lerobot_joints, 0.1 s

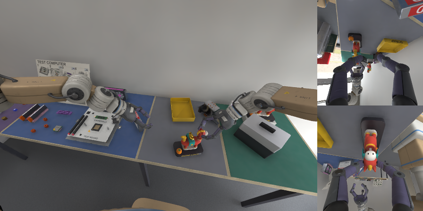R joints 91 20 -129 60 -27 51 -45, 458 -131 149, -20 61 -77, -95 -31 0, 26, tips 0 -22 145, 0 21 146. L joints 85 47 -100 110 -36 -6 -7, 441 127 201, 31 -59 -74, 89 45 1, 34, tips 0 26 146, 0 -25 146. Torso joints 589. Base. Camera 98 15 658, 69 13 -71, 18 -98 0
{"right_j1.pos": 91.2, "right_j2.pos": 20.0, "right_j3.pos": -128.7, "right_j4.pos": 60.3, "right_j5.pos": -26.9, "right_j6.pos": 51.4, "right_j7.pos": -44.6, "right_grip.pos": 20, "right_thumb_x.pos": 0.0, "right_thumb_y.pos": -21.5, "right_thumb_z.pos": 145.1, "right_index_x.pos": 0.0, "right_index_y.pos": 20.7, "right_index_z.pos": 146.0, "left_j1.pos": 84.6, "left_j2.pos": 46.9, "left_j3.pos": -99.7, "left_j4.pos": 110.0, "left_j5.pos": -35.8, "left_j6.pos": -6.4, "left_j7.pos": -7.1, "left_grip.pos": 27, "left_thumb_x.pos": 0.0, "left_thumb_y.pos": 25.5, "left_thumb_z.pos": 146.0, "left_index_x.pos": 0.0, "left_index_y.pos": -25.4, "left_index_z.pos": 146.5, "t1.pos": 588.7, "forward.pos": 0.0, "left.pos": 0.0, "turn_left.pos": 0.0}

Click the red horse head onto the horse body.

{"right_j1.pos": 91.3, "right_j2.pos": 20.2, "right_j3.pos": -128.8, "right_j4.pos": 61.0, "right_j5.pos": -27.0, "right_j6.pos": 50.4, "right_j7.pos": -44.8, "right_grip.pos": 9, "right_thumb_x.pos": 0.0, "right_thumb_y.pos": 2.6, "right_thumb_z.pos": 135.4, "right_index_x.pos": 0.0, "right_index_y.pos": -13.2, "right_index_z.pos": 129.2, "left_j1.pos": 84.6, "left_j2.pos": 46.9, "left_j3.pos": -99.7, "left_j4.pos": 110.0, "left_j5.pos": -35.8, "left_j6.pos": -6.4, "left_j7.pos": -7.1, "left_grip.pos": 27, "left_thumb_x.pos": 0.0, "left_thumb_y.pos": 26.2, "left_thumb_z.pos": 146.2, "left_index_x.pos": 0.0, "left_index_y.pos": -25.6, "left_index_z.pos": 146.4, "t1.pos": 588.7, "forward.pos": 0.0, "left.pos": 0.0, "turn_left.pos": 0.0}
